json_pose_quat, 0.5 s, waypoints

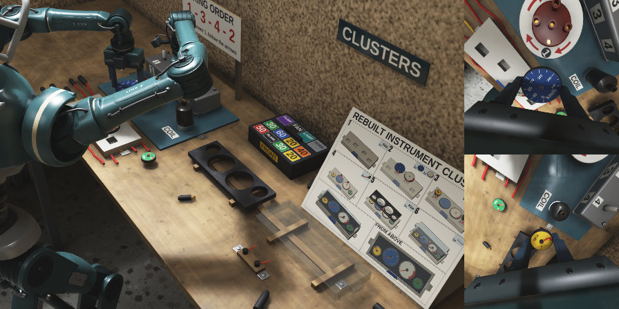R 477 -296 188, 1 1 -100, 97 26 1, 42. L 483 -86 145, -1 0 -100, 20 -98 0, 76. Base. Camera -759 -1037 1049, 72 34 -61, 43 -90 0
{"right": {"position": [0.477, -0.296, 0.188], "rotation": [0.002, 0.608, 0.794, 0.006], "gripper": 0.042}, "left": {"position": [0.483, -0.086, 0.145], "rotation": [0.001, -0.995, -0.099, 0.003], "gripper": 0.076}, "base": [0.000, 0.000, 0.000]}

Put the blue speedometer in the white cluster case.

{"right": {"position": [0.478, -0.296, 0.188], "rotation": [0.003, 0.608, 0.794, 0.002], "gripper": 0.031}, "left": {"position": [0.471, -0.037, 0.135], "rotation": [-0.001, -0.953, 0.304, 0.005], "gripper": 0.065}}
